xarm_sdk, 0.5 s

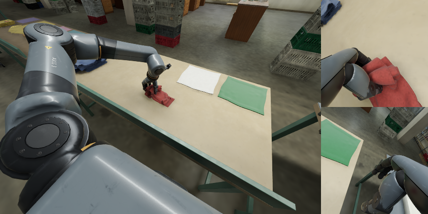R 529 -365 1000, 0 0 -100, 94 -33 0, 70, tips 17 4 123, 27 90 125, 6 90 124, -16 90 121. L 544 316 820, -6 -24 -97, -24 -94 25, 18, tips 17 -29 123, 25 -62 125, 6 -64 124, -14 -59 121. Base. Head 28 52. Camera 117 35 1308, 54 29 -79, 47 -88 0
right.set_servo_cartesian([529.2, -364.8, 999.9, -179.9, 0.1, 70.5])
right.set_gripper_position(619)
right.move_thumb(16.9, 3.6, 123.2)
right.move_index(27.5, 89.7, 124.6)
right.move_middle(5.6, 90.1, 124.2)
right.move_ring(-16.5, 90.3, 121.2)
left.set_servo_cartesian([544.0, 315.6, 820.4, 165.8, -0.4, -14.5])
left.set_gripper_position(156)
left.move_thumb(17.4, -29.0, 122.9)
left.move_index(24.9, -62.0, 124.6)
left.move_middle(5.6, -64.1, 124.1)
left.move_ring(-13.6, -58.7, 121.2)
base.move(0.0, 0.0, 0.0)
head.move(27.9, 52.0)

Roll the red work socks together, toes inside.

right.set_gripper_position(620)
right.move_thumb(17.0, 3.5, 123.2)
right.move_index(27.2, 90.3, 124.5)
right.move_middle(5.6, 90.3, 124.2)
right.move_ring(-16.2, 90.5, 121.2)
left.set_servo_cartesian([542.9, 313.7, 820.6, 159.6, -0.5, -14.4])
left.set_gripper_position(0)
left.move_thumb(18.9, -48.5, 116.9)
left.move_index(23.8, -50.6, 120.6)
left.move_middle(5.6, -57.9, 122.1)
left.move_ring(-13.7, -56.9, 121.1)
head.move(27.8, 52.0)
